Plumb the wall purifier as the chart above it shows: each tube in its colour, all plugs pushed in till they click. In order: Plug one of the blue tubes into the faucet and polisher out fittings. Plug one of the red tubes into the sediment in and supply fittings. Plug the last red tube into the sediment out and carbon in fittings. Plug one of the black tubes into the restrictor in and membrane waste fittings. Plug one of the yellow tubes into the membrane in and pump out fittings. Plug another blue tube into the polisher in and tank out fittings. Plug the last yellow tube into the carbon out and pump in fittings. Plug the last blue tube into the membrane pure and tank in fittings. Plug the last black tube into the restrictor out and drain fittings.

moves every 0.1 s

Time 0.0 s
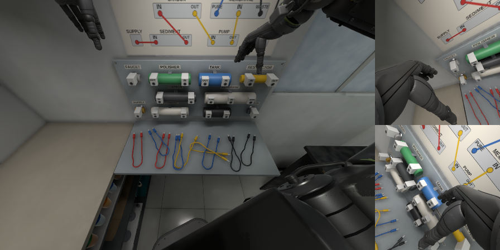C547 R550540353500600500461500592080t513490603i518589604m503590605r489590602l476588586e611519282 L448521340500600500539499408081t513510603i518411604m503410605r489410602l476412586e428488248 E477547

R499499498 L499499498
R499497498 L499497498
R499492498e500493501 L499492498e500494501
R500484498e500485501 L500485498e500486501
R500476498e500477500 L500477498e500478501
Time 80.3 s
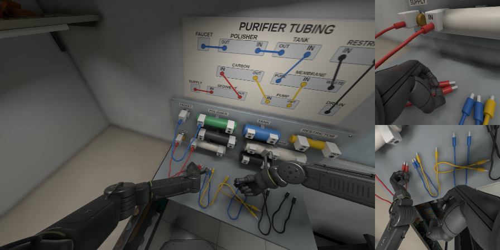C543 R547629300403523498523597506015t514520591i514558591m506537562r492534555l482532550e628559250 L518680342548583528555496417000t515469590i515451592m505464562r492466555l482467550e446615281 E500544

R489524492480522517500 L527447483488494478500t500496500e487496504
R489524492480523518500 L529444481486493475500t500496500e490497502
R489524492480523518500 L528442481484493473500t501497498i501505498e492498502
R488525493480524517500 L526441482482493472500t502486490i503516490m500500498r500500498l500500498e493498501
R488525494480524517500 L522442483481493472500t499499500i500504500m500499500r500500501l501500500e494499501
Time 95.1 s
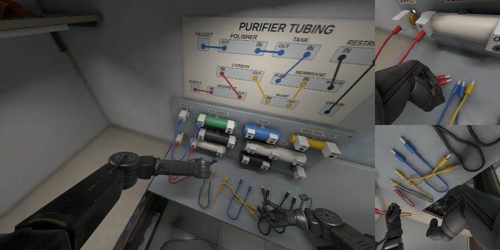C543 R575652288414484548473595483015t514520591i514558591m506537562r492534555l482532550e619588211 L525665333545589498557470423000t515466591i515447592m505464562r492466555l482467550e449596298 E500544

R451513503475519520500 L517439482474488481500t500501500i500501500e484479512
R450513503475519520500 L514437484475488480500t501494495i501509496m500500499r500500499l500500499e483470516
R450513503475519521500 L511437485475488479500t500499500i500502500m500500501r499500500l501500500e481467516
R450513503475519521500 L508435487476488479500t500498501i501504501e478473511
R450512503475519521500 L504435489477487478500i500503502m500500501e475482505
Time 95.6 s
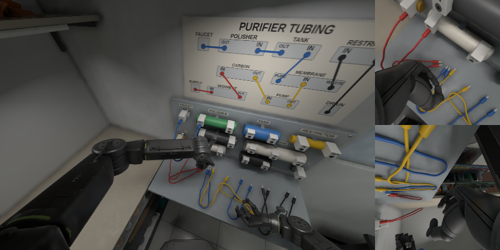C543 R556658290436483575440572464015t514520591i514558591m506537562r492534555l482532550e612598210 L531640326570569481554432450000t515463591i516452592m505464563r491466555l482468550e442586303 E500544

R450512503475519520500 L500434493478487478500
R450512504476519520500 L497434496479487477500i501505499
R450512504476519520500 L493434501481486477500t501489493i502511493m500500498r500500499l500500499
R450511504476518520500e467527493 L490437504483486477500t501492495i501508495m500500497r500500497l501500498
R456509504478516518500e468524493 L488445506486487479500t500497498i499502498
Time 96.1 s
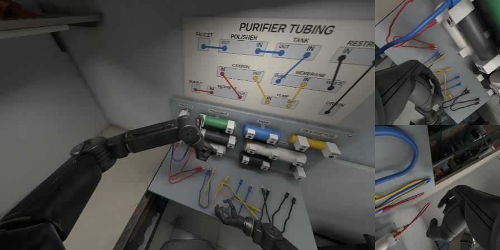C543 R539663293459495591416541465015t514520591i514558591m506537562r492534555l482532550e601608207 L531615326589542482538410478000t514463591i516455592m505464561r491466554l482467549e431583303 E500544

R463508503482513515500e473519495 L489455507489490482500i500502499m500500497l501500498
R477505502489509510500 L492471505493493488500t501498498i501502499m500500497r500500498l500500498
R488502500494504505500 Li501502499r500500498
Lm500499498r500499498l500499499
Lm500499499
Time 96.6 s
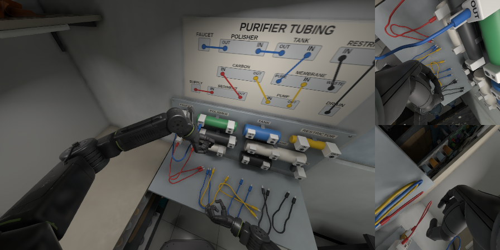C543 R530665294470506595408523470015t514520591i514558591m506537562r492534555l482532550e594613206 L529603328596525487524403491000t514463590i516454592m505463557r491466551l482467546e425583301 E500544

Lt500498499
L499499499
R506498498504498497500 L502507496503502502500t500500499i500500499m500500501
R517496497509493492500 L508521492509504506500t500507501i500494500m500501503r500500502l500500501
R530493496515489487500 L514537488515507511500t500514500i499488500m500500505l500501502
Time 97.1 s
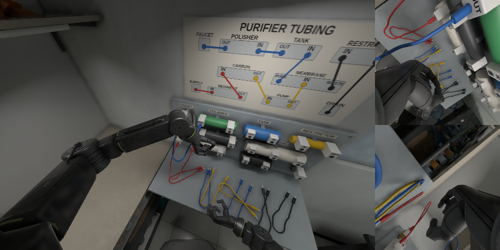C543 R532665294468504595409527468015t514520591i514558591m506537562r492534555l482532550e596612206 L530606327595527486526404488000t514465590i516453591m505463558r491465551l482466546e426583301 E500544

R541490495520485483500 L516550487521509515500t500516501i498488500m500500505l500501503e520505504
R546488494523482481500 L514559488525510518500t500511501r500500502e522506503
R548488494524481480500 L508564491527511519500t500505500e521508502
R548487494525481479500 L501566494527511520500r500500502l500500501e520511499
R548487495525481479500 L494566498527510520500t500500499i500501500e518513497
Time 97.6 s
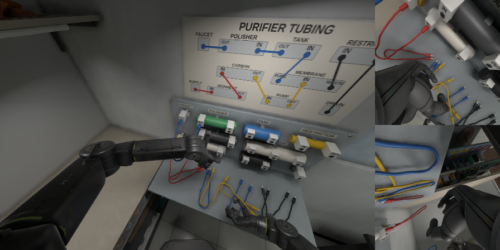C543 R551659291443486581432563462015t514520591i514558591m506537562r492534555l482532550e606604207 L534633324582556488544425450015t514480591i514441591m505463563r492465554l482468550e434587302 E500544

R548486495525481479500 L488565503527510520500e515515495
R548486495525481479500 L483564506526510520500r500501501e513516494
R548485495525481480500 L478562511526509519500e510523489
R548485495525481480500 L474560514526509519500e507527485
R547485495524481480500 L471558517526508519500e505532480
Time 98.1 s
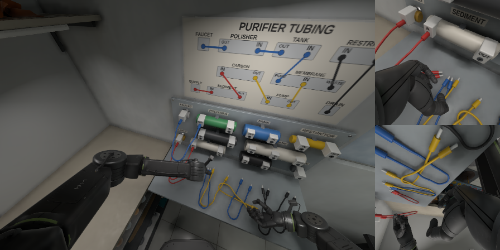C543 R570654288419483556464590475015t514520591i514558591m506537562r492534555l482532550e615594209 L526660328563578503550463422015t514480590i514442591m505463563r492466556l482468550e438594299 E500544

R547485496524481479500 L468556520526508519500e504533477
R544485496523483481500 L468551521523507517500e503533474
R538487496520485483500 L470543520520506515500e503527478
R527490497515489488500 L476531515515504511500
R515494498509493493500 L485517508509502507500
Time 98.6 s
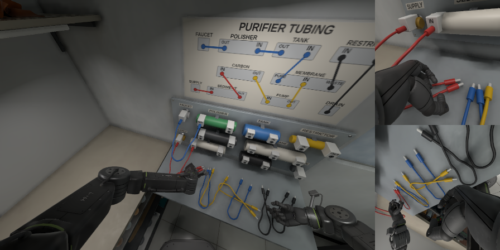C543 R585649286406491534489599496015t514520591i514558591m506537562r492534555l482532550e619586210 L515677336547586520546495412015t514480590i514442591m505463563r492466556l482468550e440606290 E500544

L492507504
hold
L498500500
hold
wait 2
L499503497498500505500
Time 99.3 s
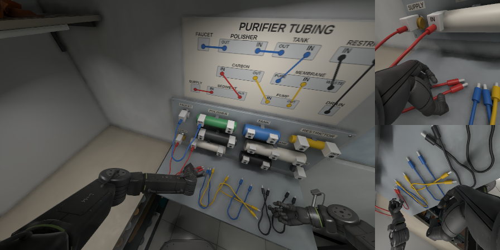C543 R586649286405492531492600499015t514520591i514558591m506537562r492534555l482532550e619586210 L513679337544587523546500411015t514480590i514442591m505463563r492466556l482468550e440607289 E500544

L500508496495501509500
L501512495494501512500
L502514496494501511500
L502515497496501508500
L501514498
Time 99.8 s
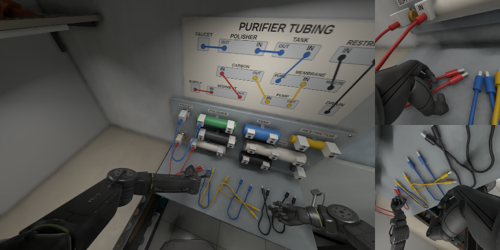C543 R586649286405492531492600499015t514520591i514558591m506537562r492534555l482532550e619586210 L513684336533593517545500411015t514480590i514442591m505463563r492466556l482468550e446607289 E500544

L501510498
L500505499
L502502503
L504500507
L506500510
